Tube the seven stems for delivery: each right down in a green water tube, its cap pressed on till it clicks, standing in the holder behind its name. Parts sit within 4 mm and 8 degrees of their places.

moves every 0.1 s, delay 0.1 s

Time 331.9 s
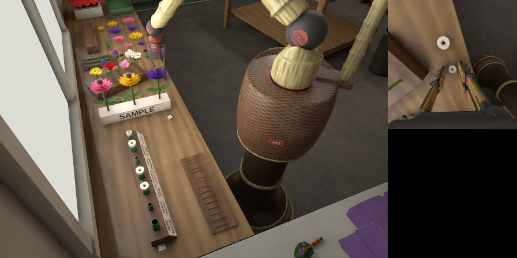C547 R451724564501600500600499505032e510580520

R500498499500500501481
hold
hold
R501498499
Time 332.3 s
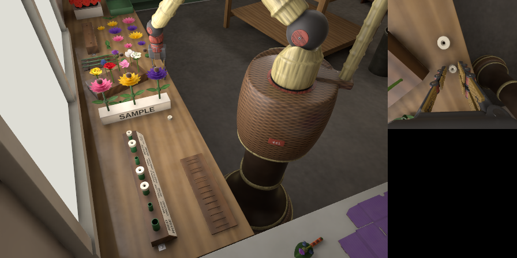C547 R451724564500600499600500505033e510580520

hold
hold
hold
hold
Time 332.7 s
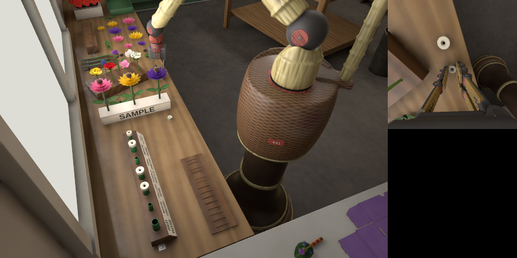C547 R451724564500600500600500505022e510580520

hold
hold
R501487499501500500490
R501473498
R499453494500499500500
